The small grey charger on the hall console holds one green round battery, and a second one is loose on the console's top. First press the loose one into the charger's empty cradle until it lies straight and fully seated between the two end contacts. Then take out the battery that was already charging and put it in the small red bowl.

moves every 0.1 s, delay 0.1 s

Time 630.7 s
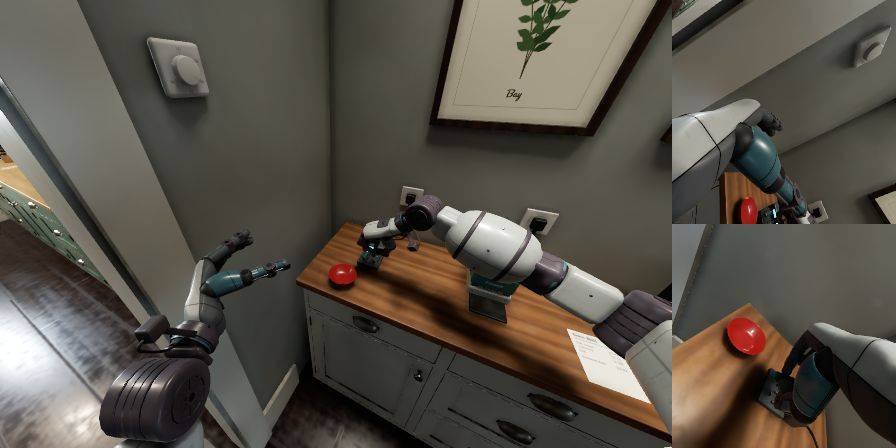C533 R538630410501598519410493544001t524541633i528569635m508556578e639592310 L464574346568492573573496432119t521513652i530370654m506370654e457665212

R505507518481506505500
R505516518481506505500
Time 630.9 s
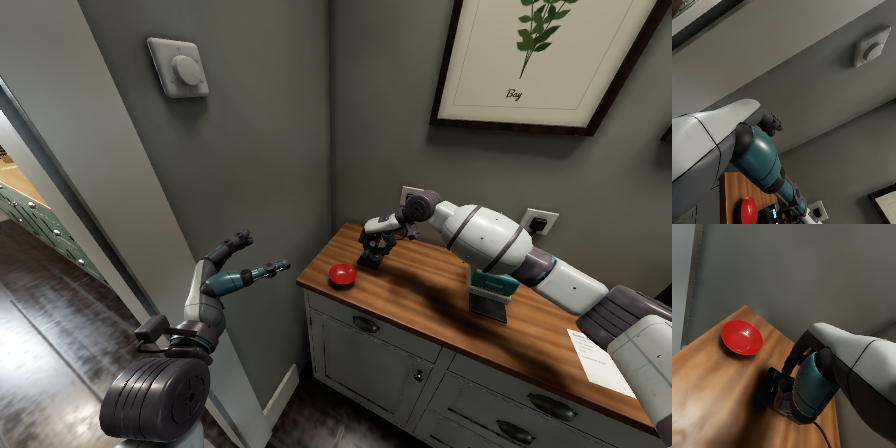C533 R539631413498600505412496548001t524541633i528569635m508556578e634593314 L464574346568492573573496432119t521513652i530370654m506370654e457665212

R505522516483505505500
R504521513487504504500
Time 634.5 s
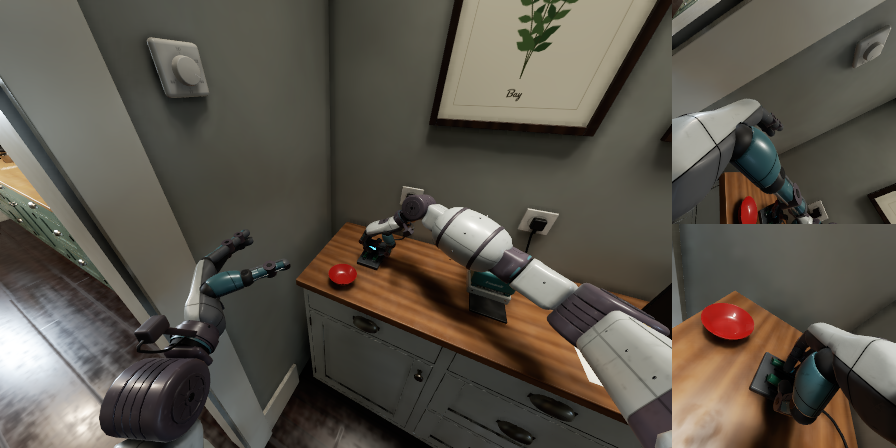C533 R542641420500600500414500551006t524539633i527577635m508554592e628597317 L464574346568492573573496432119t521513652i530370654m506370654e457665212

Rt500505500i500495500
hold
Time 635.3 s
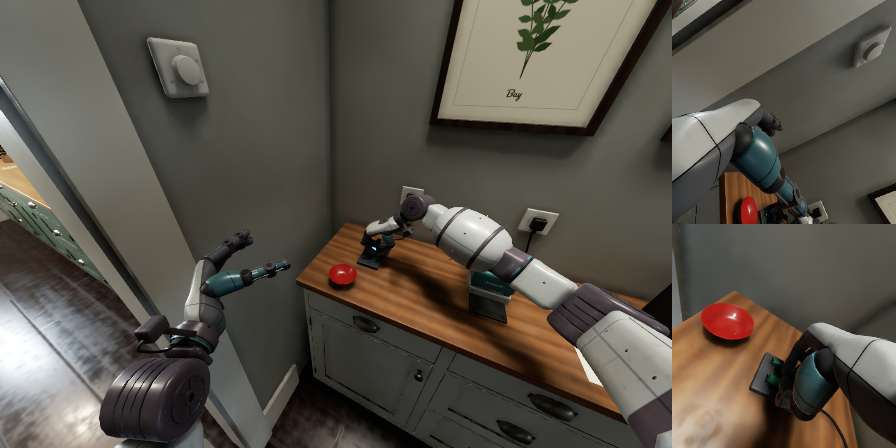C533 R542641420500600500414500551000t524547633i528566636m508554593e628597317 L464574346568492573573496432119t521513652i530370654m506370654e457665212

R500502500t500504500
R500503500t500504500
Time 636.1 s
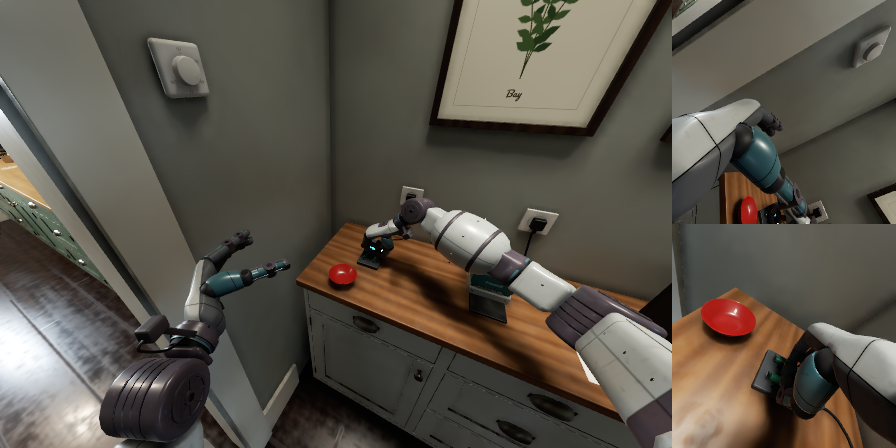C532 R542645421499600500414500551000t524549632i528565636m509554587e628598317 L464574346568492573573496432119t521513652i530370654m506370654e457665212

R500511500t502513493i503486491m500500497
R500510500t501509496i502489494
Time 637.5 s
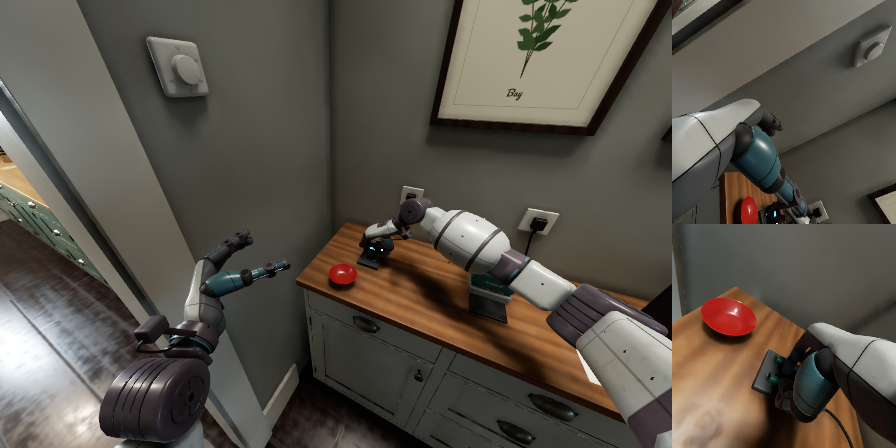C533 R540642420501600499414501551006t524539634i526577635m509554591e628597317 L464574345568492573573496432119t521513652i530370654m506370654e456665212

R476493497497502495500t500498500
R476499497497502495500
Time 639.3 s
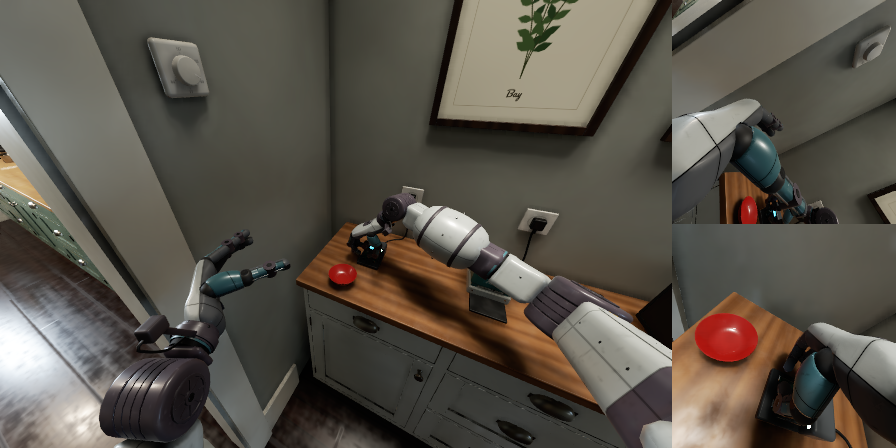C533 R531644419507600495417509555009t524537634i526579636m509554592e620598323 L464574345568492573573496432119t521513652i530370654m506370654e457665212

R500510500
R500509499
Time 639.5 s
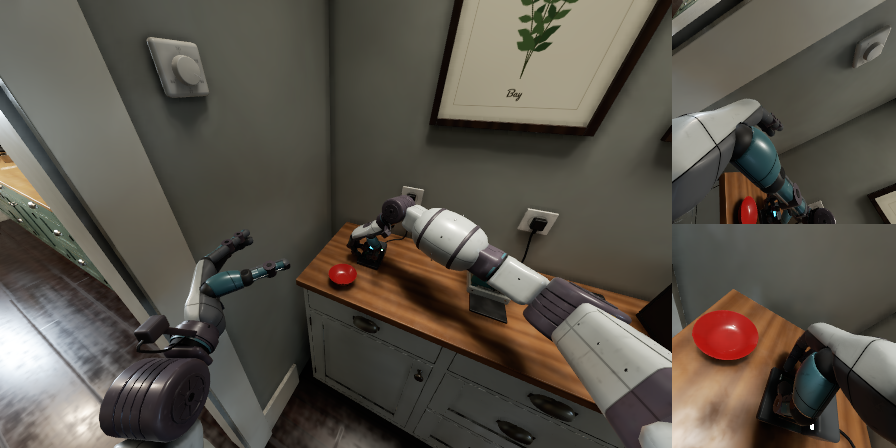C533 R531645419507600495417509555009t524537634i526579636m509554592e620598322 L464574345568492573573496432119t521513652i530370654m506370654e457665212

R500507500
R500507500
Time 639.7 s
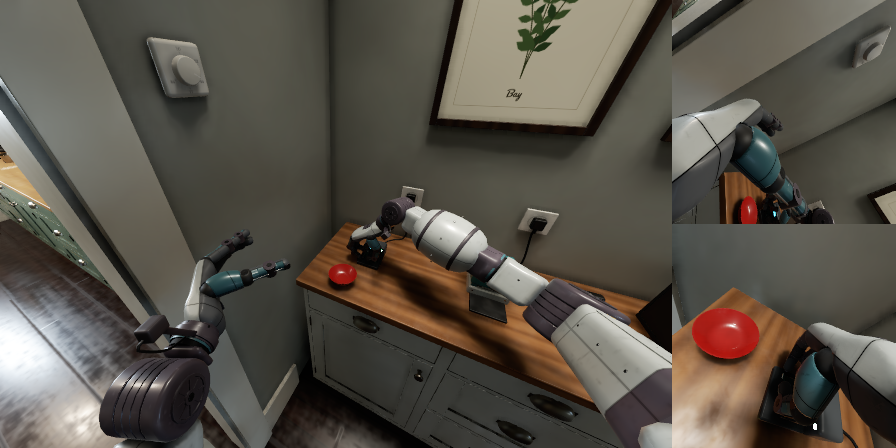C532 R531647420507600495417509555009t523537633i526579636m509554592e620599322 L464574346568492573573496432119t521513652i530370654m506370654e457665212

R500506499
hold
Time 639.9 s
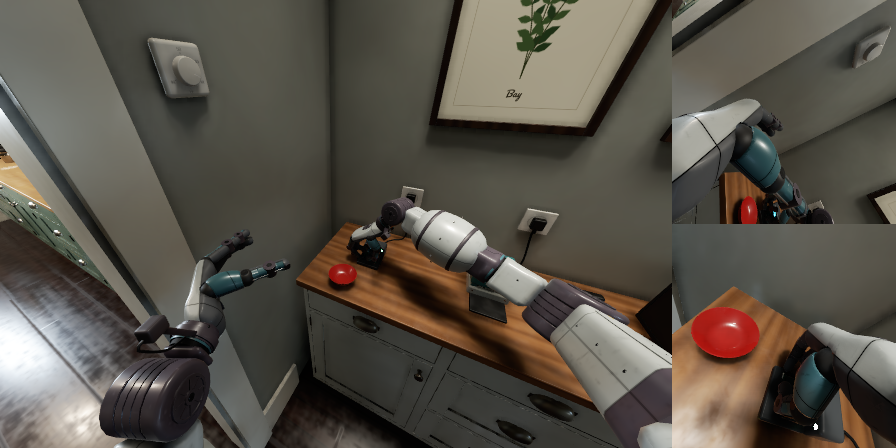C532 R531647420508600495417509555009t523537633i526579636m509554592e620599323 L464574346568492573573496432119t521513652i530370654m506370654e457665212

Rt502499501
Rt502499501
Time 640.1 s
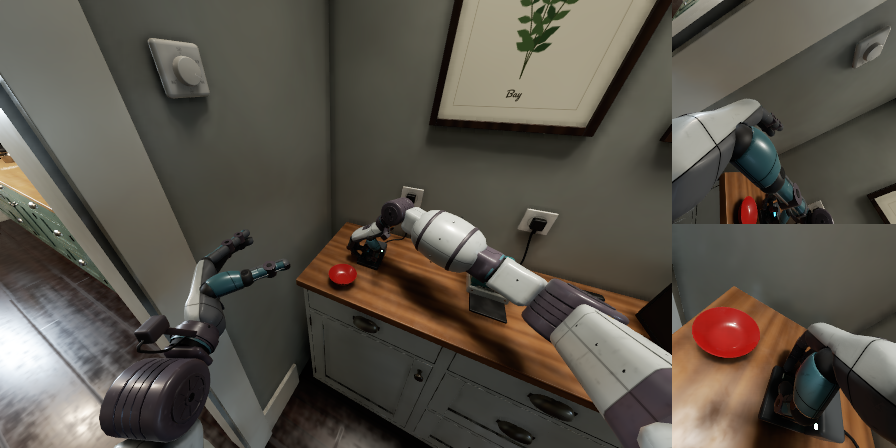C532 R531647420508600495417509555009t523537633i526579636m509554592e620599323 L464574346568492573573496432119t521513652i530370654m506370654e457665212

hold
Rt501504501i500496500
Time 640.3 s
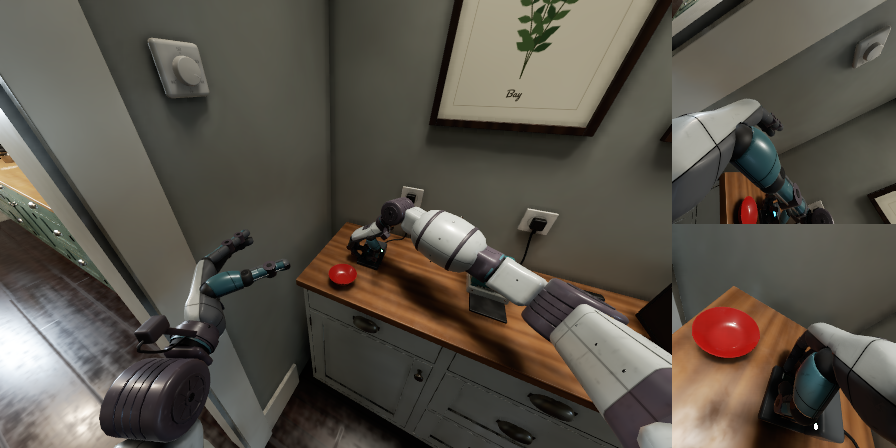C532 R531647420508600495417509555009t523537633i526579636m509554592e620599323 L464574346568492573573496432119t521513652i530370654m506370654e457665212

R500506499t501505501i500495500
Ri500495500
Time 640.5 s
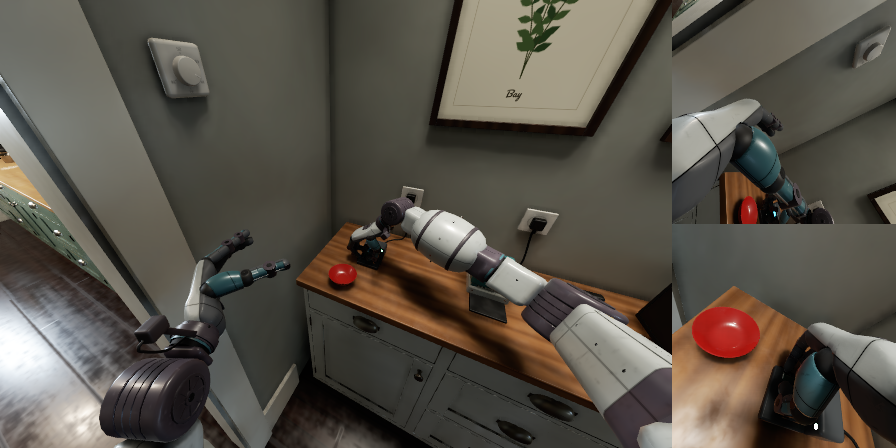C532 R531647420508600495417510555005t523540633i526576636m509554592e620599323 L464574346568492573573496432119t521513652i530370654m506370654e457665212

Rt501503500i501495500
Rt501498500i501495500
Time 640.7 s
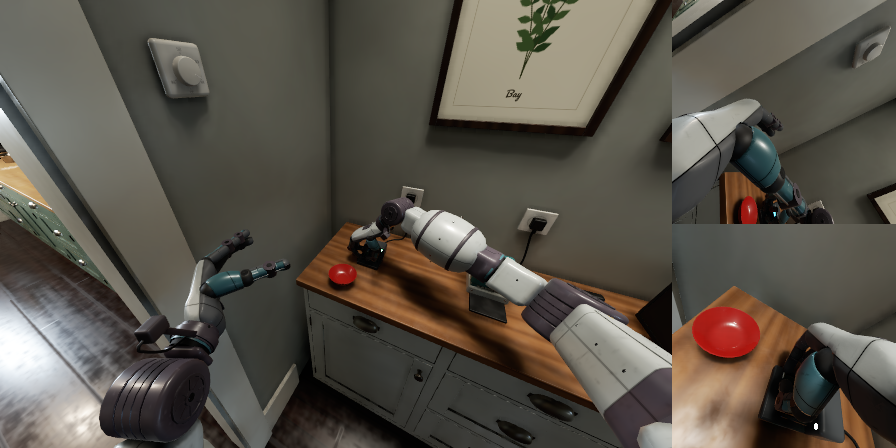C532 R531647420508600495417510555003t523541634i527574636m509554592e620599323 L464574346568492573573496432119t521513652i530370654m506370654e457665212

Ri501495500
Ri500495500
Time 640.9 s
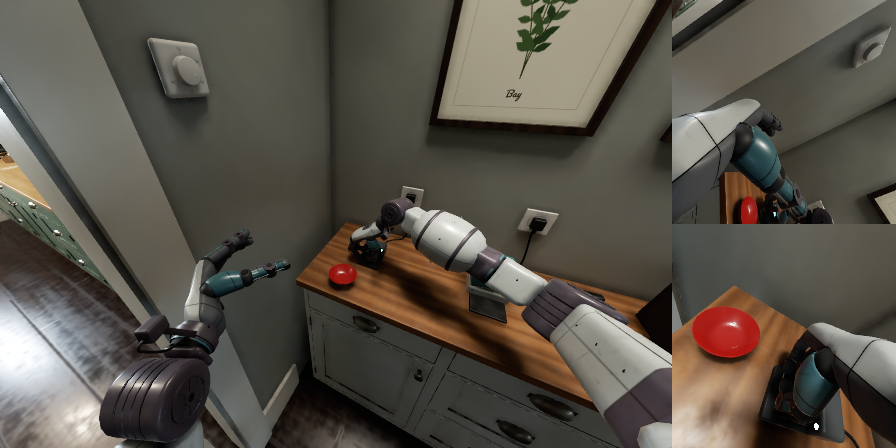C532 R531647420508600495417509555001t523541633i527571636m509554592e620599323 L464574346568492573573496432119t521513652i530370654m506370654e457665212

Rt502505499i501496498m500500499
Rt502511496i501493495m500500497
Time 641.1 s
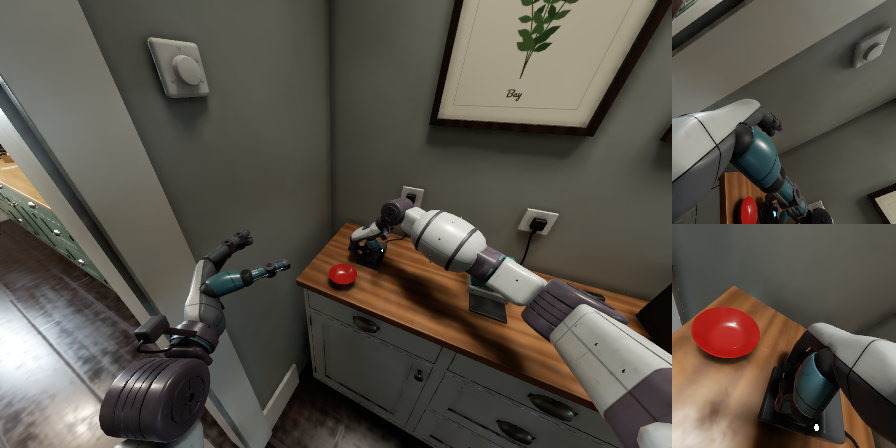C532 R531647420508600495417509555001t523540633i527569636m509554592e620599323 L464574346568492573573496432119t521513652i530370654m506370654e457665212

R501505499t503515494i502490493m500500496
Rm500500496
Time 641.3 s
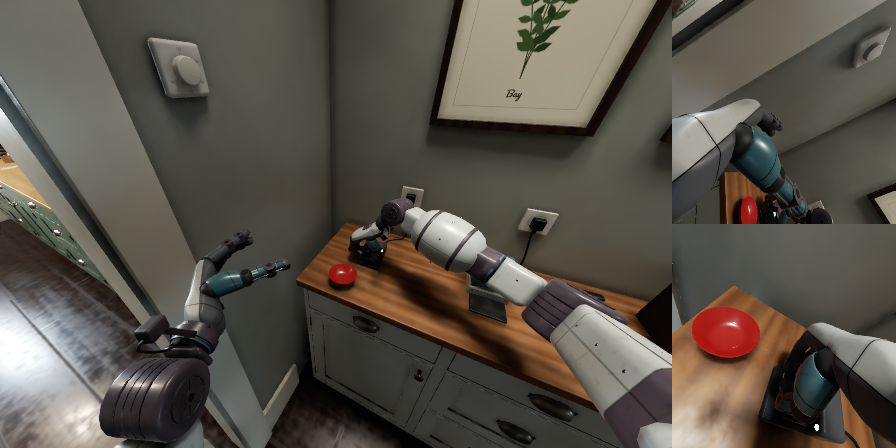C532 R531647420508600495417509555000t523542632i527569635m509554590e620599323 L464574346568492573573496432119t521513652i530370654m506370654e457665212

R500505500t503513495i502488493m500500496
Rm500500496
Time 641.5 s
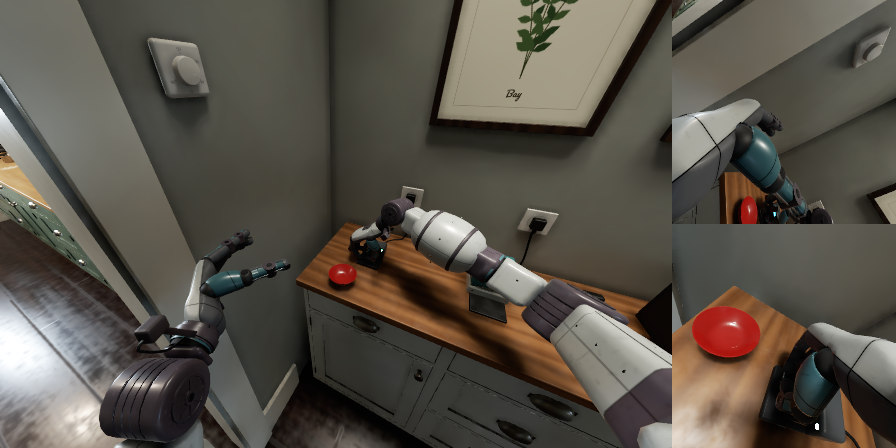C532 R531647420508600495417509555000t523543632i527569635m509554587e620599323 L464574346568492573573496432119t521513652i530370654m506370654e457665212

Rm500500496
hold
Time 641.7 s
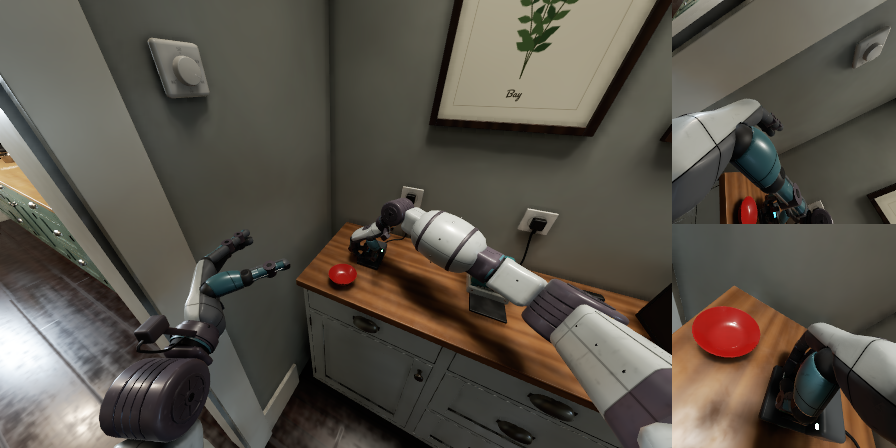C532 R531647420508600495417509555000t523543632i527569635m509554585e620599323 L464574346568492573573496432119t521513652i530370654m506370654e457665212

Rm500500496
R500505500502500504500
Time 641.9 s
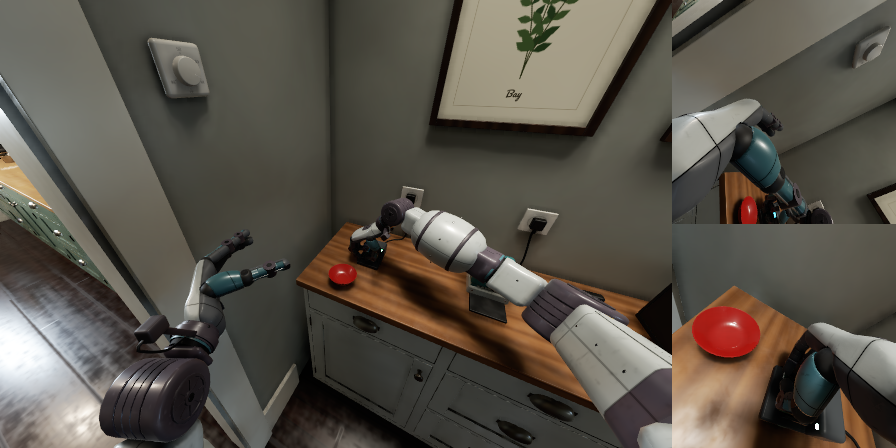C532 R531647420508600495417509555000t523543632i527569635m509554583e620599323 L464574346568492573573496432119t521513652i530370654m506370654e457665212

R500505500504500507500
R501504500505500510500m500501498
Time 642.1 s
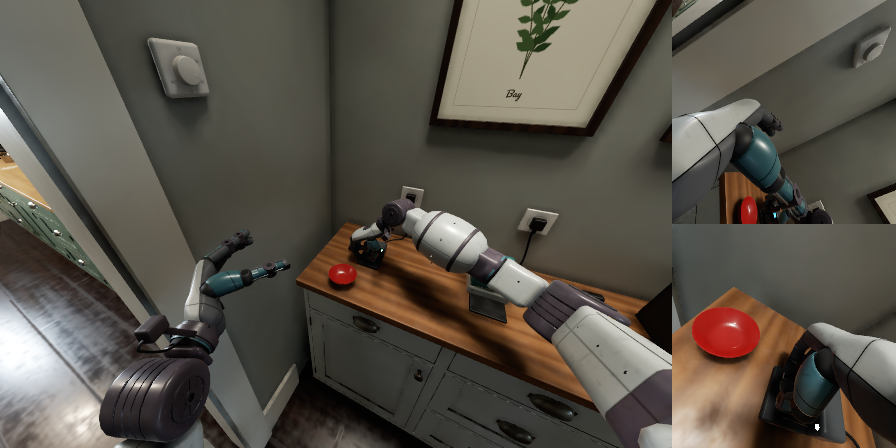C532 R531647420504600497417505555000t523543632i527569636m509554581e621600321 L464574346568492573573496432119t521513652i530370654m506370654e457665212

R501503500506500512500
R501503500506500513500
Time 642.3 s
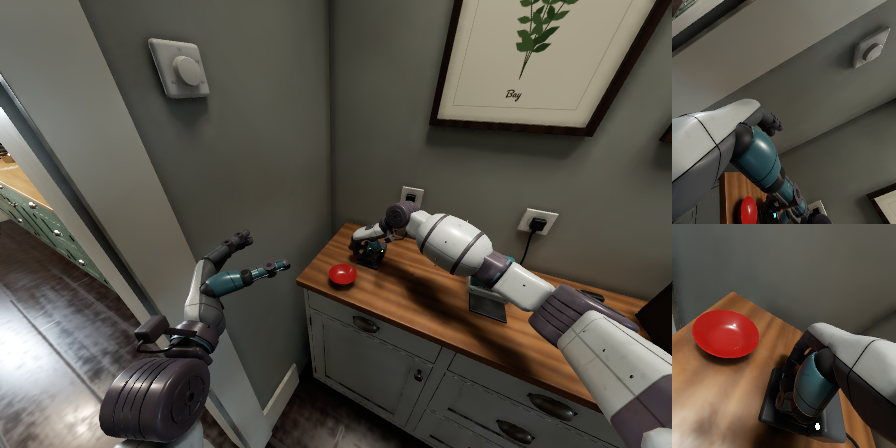C532 R531646420497600501416497555000t523543632i527570636m509555580e624601319 L464574346568492573573496432119t521513652i530370654m506370654e457665212

R501503500507500513500
R501503500507500512500
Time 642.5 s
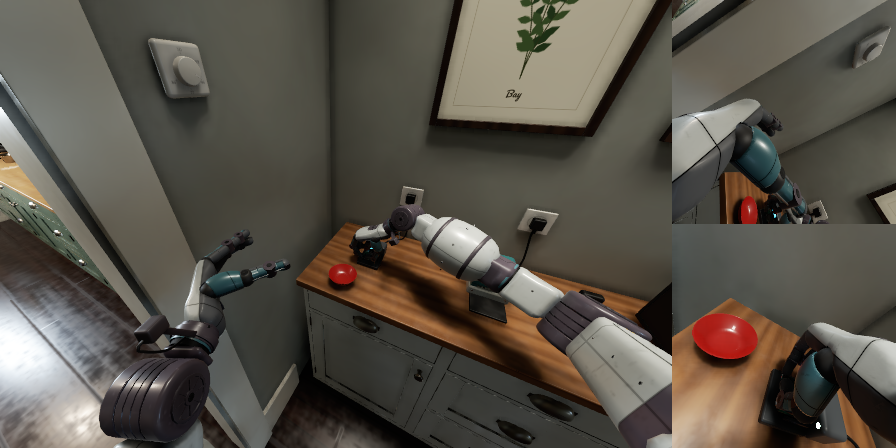C532 R531645420489599505417489555000t523543633i527569636m509555579e626602316 L464574346568492573573496432119t521513652i530370654m506370654e457665212

R501503500506500511500
R500505500504500508500
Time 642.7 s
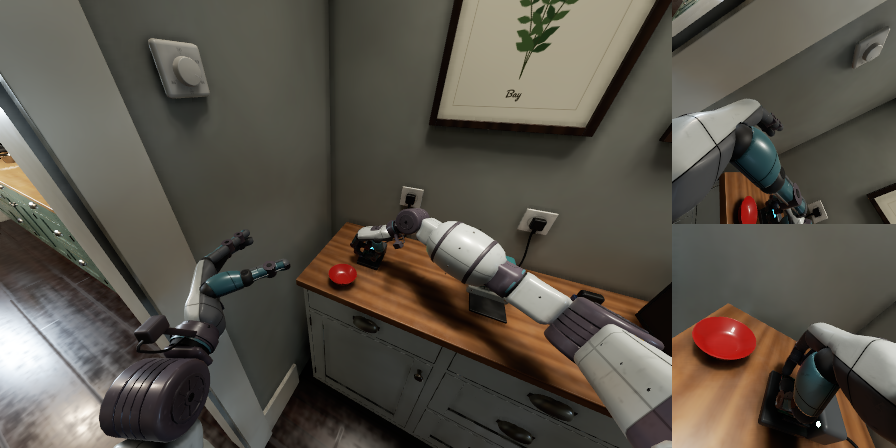C532 R531644420483598508418481554000t523543633i527570636m509555579e628604313 L464574346568492573573496432119t521513652i530370654m506370654e456665212

hold
hold
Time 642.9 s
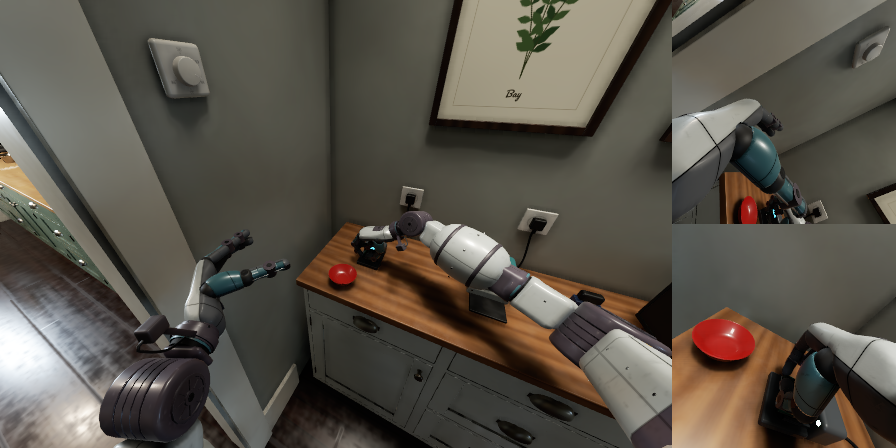C532 R531644420481598510419479554000t523543632i527570636m509555579e629604312 L464574346568492573573496432119t521513652i530370654m506370654e456665212

hold
R499504501t501506498i501493497
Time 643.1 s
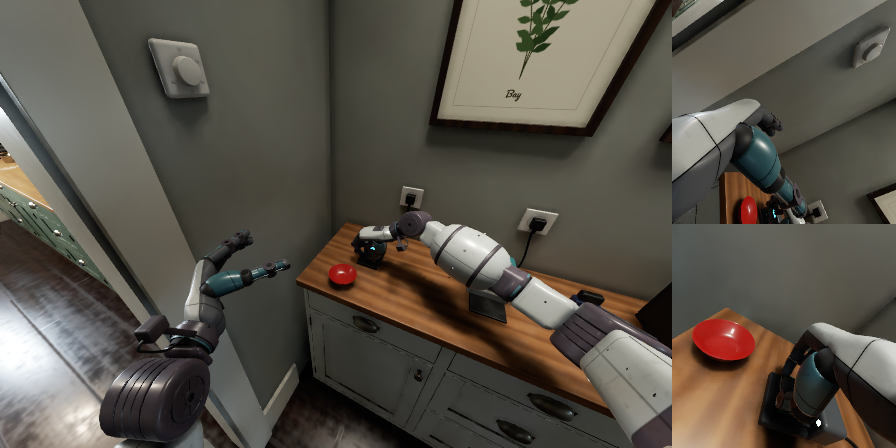C532 R531644420481598510419478554000t523543632i527570636m509555579e629604312 L464574346568492573573496432119t521513652i530370654m506370654e457665212

R499502501t500501500i500499500
R499501501t500499500i500501500
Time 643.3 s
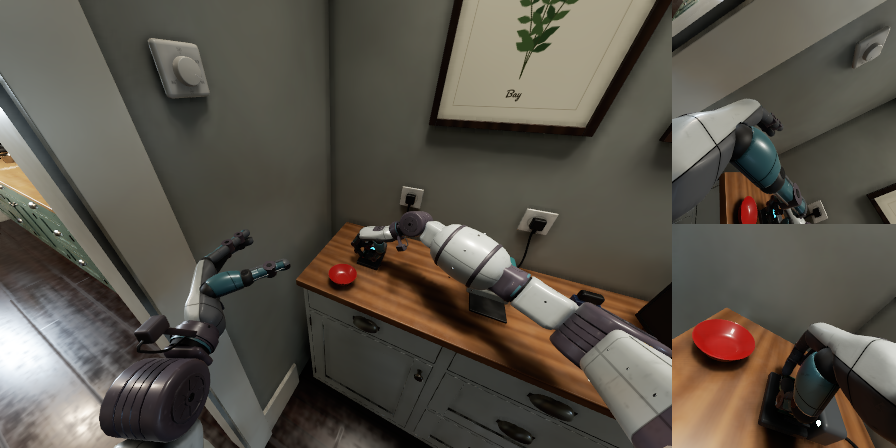C532 R530644420480598510419478554000t523543633i527570636m509555579e629604312 L464574346568492573573496432119t521513652i530370654m506370654e457665212

hold
R500502500499499499500t500499499i500501499
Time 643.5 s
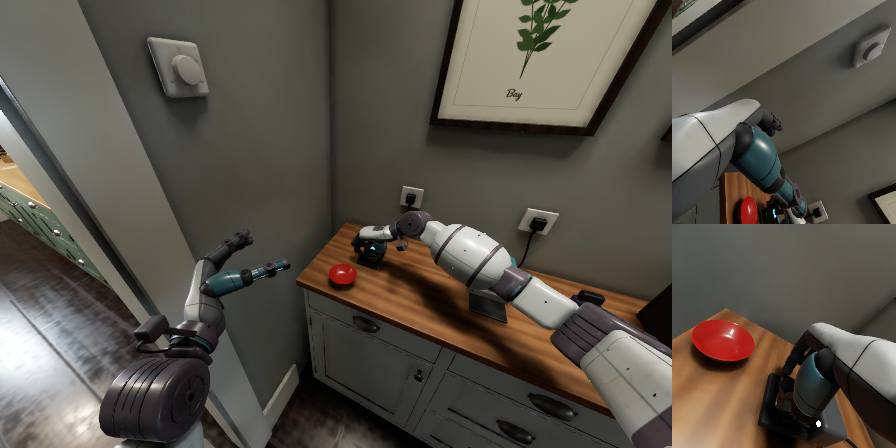C533 R530644420480597510419478554001t523542633i527571636m509555579e629604311 L464574345568492573573496432119t521513652i530370654m506370654e457665212

R500502501498499496500t500498500
R501502504497499492500t500494500i499505499m500500501
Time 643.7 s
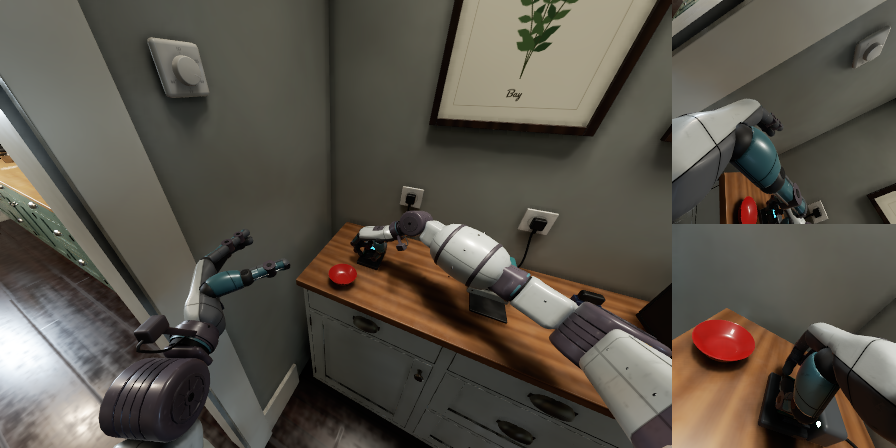C532 R530644420482598508418481554002t523541632i527572636m509555579e628604313 L464574345568492573573496432119t521513652i530370654m506370654e457665212

R502502506496500491500t501491501i499510499m500499506
R503501508496500491500t502491501m500500507
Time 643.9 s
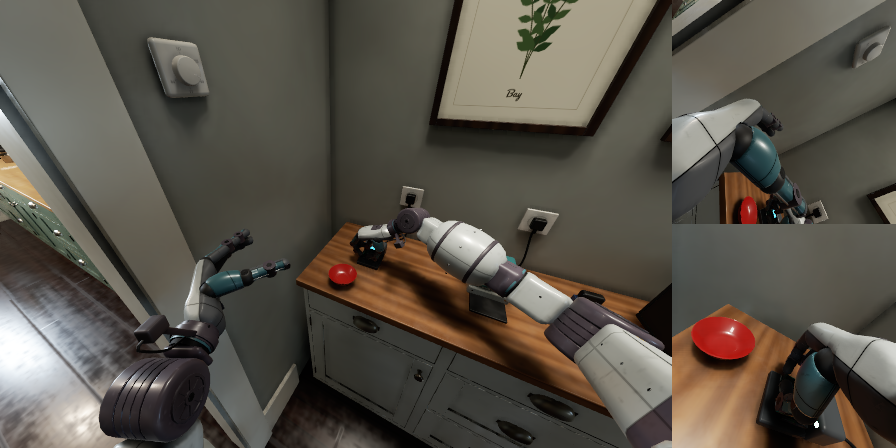C533 R531644421489599506417488554008t523537632i526576635m509555581e626602315 L464574345568492573573496432119t521513652i530370654m506370654e457665212

R504501508497499493500t501496501i499504500m500500508
R504500507498499495500t501500501m500500507
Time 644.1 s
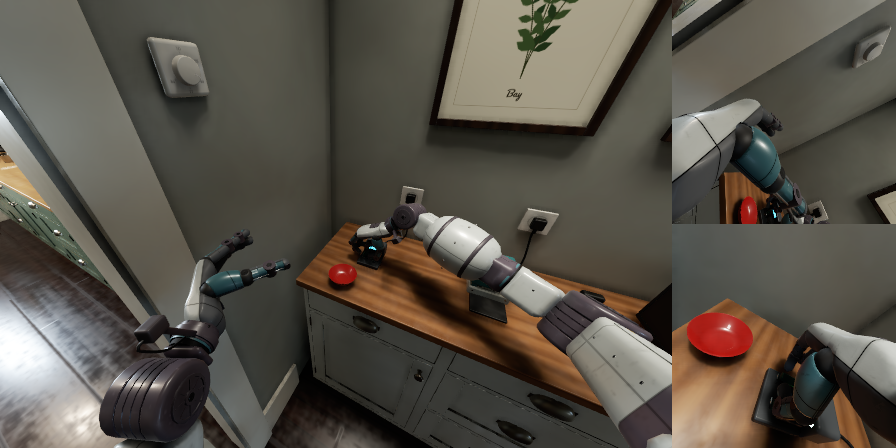C533 R532645422494600503416493554015t524533633i526581635m509555587e624601318 L464574345568492573573496432119t521513652i530370654m506370654e457665212

R503500505499500497500t500502500i500499500m500500506
R501500503t500503500i500499500
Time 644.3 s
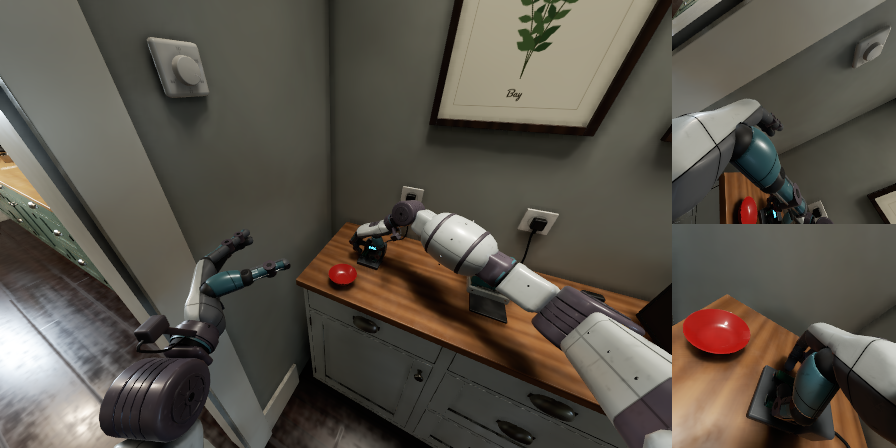C533 R533645423496600502416496553013t524534634i526581635m509554591e623600319 L464574345568492573573496432119t521513652i530370654m506370654e457665212

R500500501500500499500t500503499
Rt500502500
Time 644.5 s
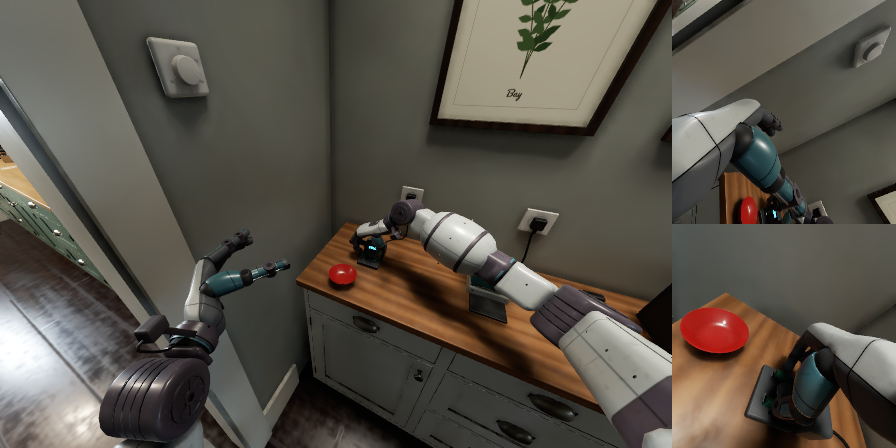C533 R533645424497600502416496554012t524535633i526580635m509555592e623600320 L464574345568492573573496432119t521513652i530370654m506370654e457665212

hold
hold
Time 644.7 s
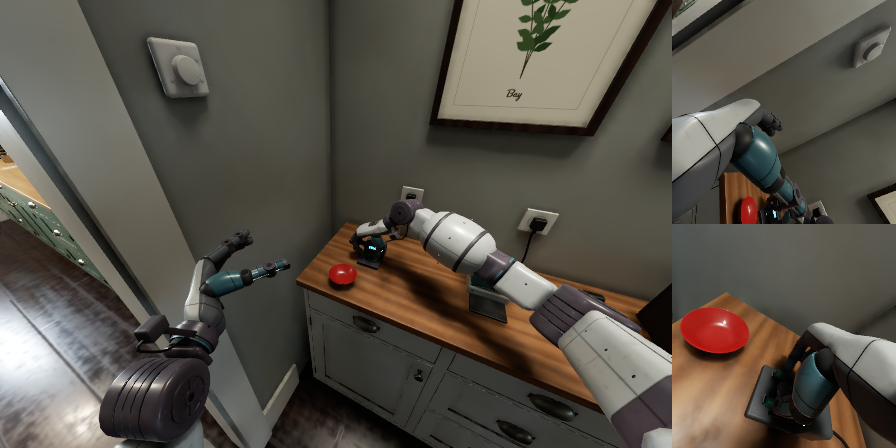C533 R533645424497600502416497553011t524536633i526580635m509555592e623600320 L464574345568492573573496432119t521513652i530370654m506370654e457665212

R501502501500499500500t500502500i501497500
R501503501t500504500i501495500
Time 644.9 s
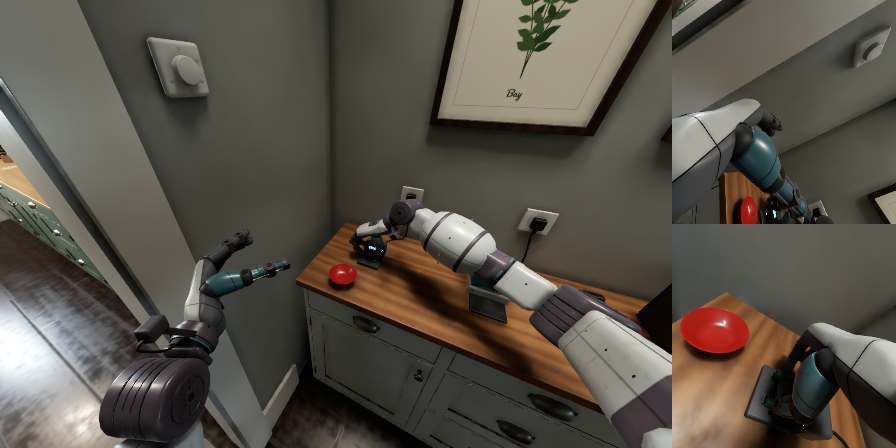C533 R533645424497600502415497553010t524536633i526579635m509555592e622600320 L464574345568492573573496432119t521513652i530370654m506370654e457665212

R500503500500499500500
Rt500503500i500495500
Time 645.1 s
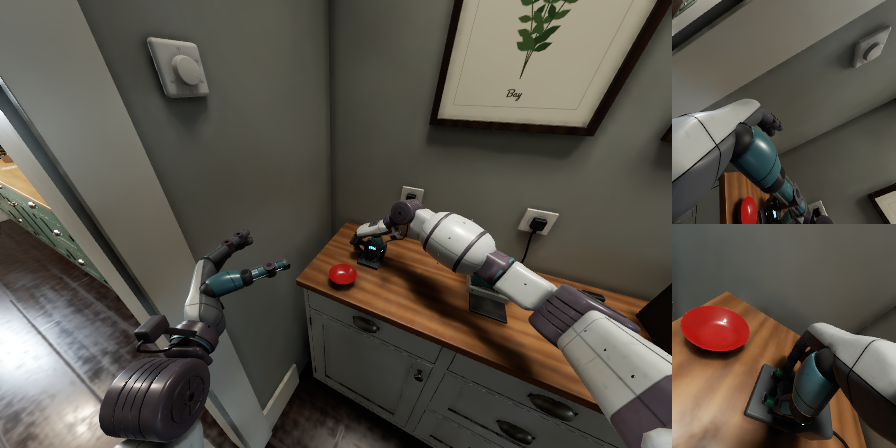C533 R533645424497600502415497552006t524539633i527576635m509555592e622600320 L464574345568492573573496432119t521513652i530370654m506370654e457665212

Rt500503500i500496501
Ri500495501
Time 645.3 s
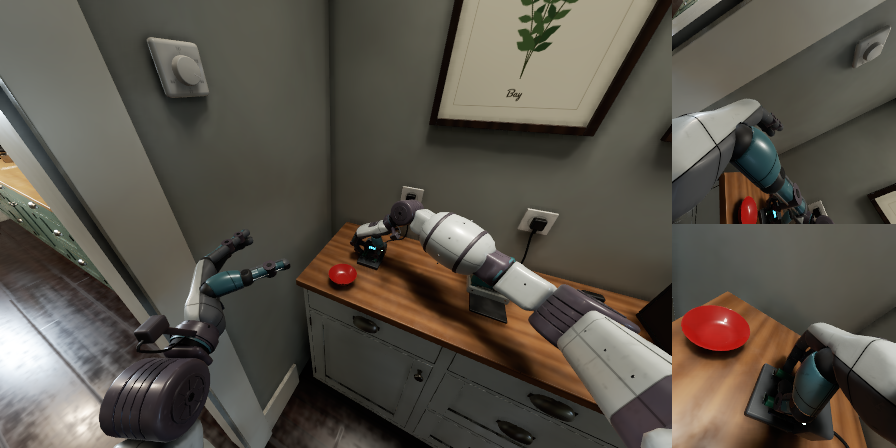C532 R533645424497600502415497552003t524540634i527573635m509555592e622600320 L464574345568492573573496432119t521513652i530370654m506370654e457665212

Rt500498500i501495500
Rt500501499i500498499
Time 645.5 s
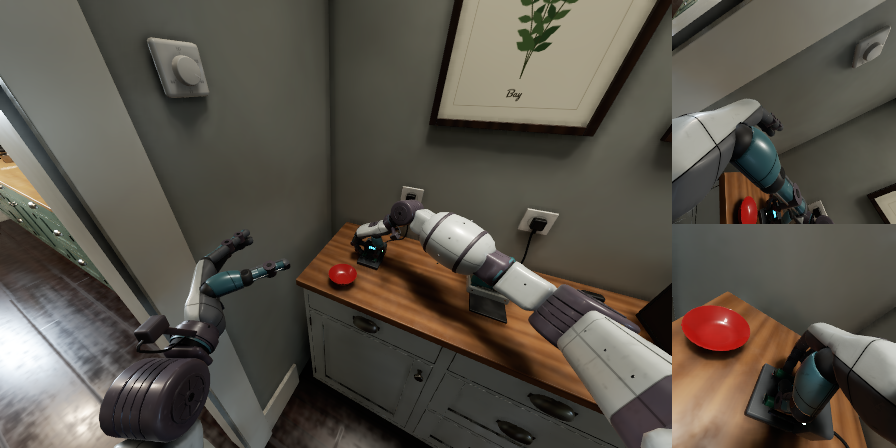C532 R533645424497600502415497552003t524540634i527571636m509555592e622600320 L464574345568492573573496432119t521513652i530370654m506370654e457665212

Rt501504498i501498497m500500497
Rt501507497i501497497m500499496
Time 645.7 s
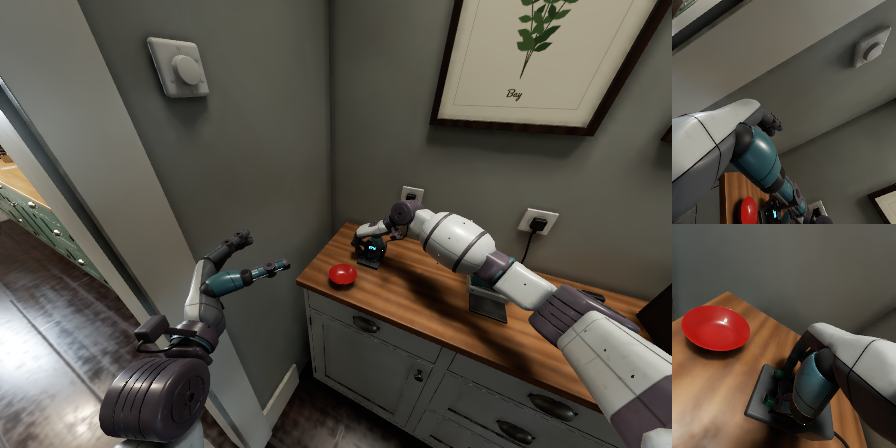C533 R533646424497600502415497552003t524540633i527571635m509555592e622601320 L464574345568492573573496432119t521513652i530370654m506370654e457665212

hold
Rt500506498i500495498m500500496
